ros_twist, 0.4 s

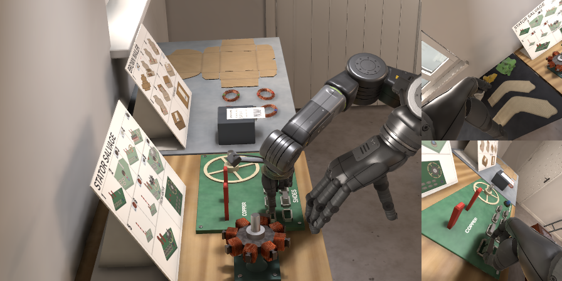R 606 -243 57, 1 0 -100, -2 -100 0, 18, tips 14 24 124, 14 69 125, 6 45 63, -10 43 56, -22 42 51. L 528 282 360, -1 0 -100, -100 0 1, 96, tips 15 12 123, 21 -106 124, 4 -106 125, -13 -107 122, -28 -104 102. Base. Camera 723 1145 939, 1 -89 -45, -100 1 -5

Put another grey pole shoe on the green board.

right_twist: {linear: {x: 0.000, y: -0.001, z: -0.002}, angular: {x: 0.00, y: 0.01, z: -0.02}}
right_gripper: {position: 0.003}
right_thumb: {thumb_x: 0.000, thumb_y: 0.000, thumb_z: 0.000}
right_index: {index_x: 0.000, index_y: 0.000, index_z: 0.000}
right_middle: {middle_x: 0.000, middle_y: 0.000, middle_z: 0.000}
right_ring: {ring_x: 0.000, ring_y: 0.000, ring_z: 0.000}
right_little: {little_x: 0.000, little_y: 0.000, little_z: 0.000}
left_twist: {linear: {x: -0.001, y: 0.001, z: 0.000}, angular: {x: 0.00, y: 0.00, z: 0.00}}
left_gripper: {position: 0.096}
left_thumb: {thumb_x: 0.000, thumb_y: 0.000, thumb_z: 0.000}
left_index: {index_x: 0.000, index_y: 0.000, index_z: 0.000}
left_middle: {middle_x: 0.000, middle_y: 0.000, middle_z: 0.000}
left_ring: {ring_x: 0.000, ring_y: 0.000, ring_z: 0.000}
left_little: {little_x: 0.000, little_y: 0.000, little_z: 0.000}
cmd_vel: {linear: {x: 0.000, y: 0.000}, angular: {z: 0.000}}
